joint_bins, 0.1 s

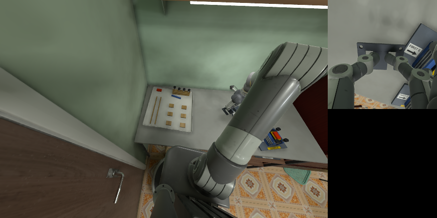R joints 16 36 -10 100 -6 52 11, 573 -220 127, -1 0 -100, 58 -81 0, 8, tips 0 -17 176, 30 95 176, 0 14 178, -30 98 175. Torso joints 830. Base. Camera 7 173 835, 52 13 -85, 24 -97 0

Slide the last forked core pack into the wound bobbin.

128 135 120 117 133 136 149 0 128 128 128 128 128 128 128 128 128 128 128 128 128 128 128 128
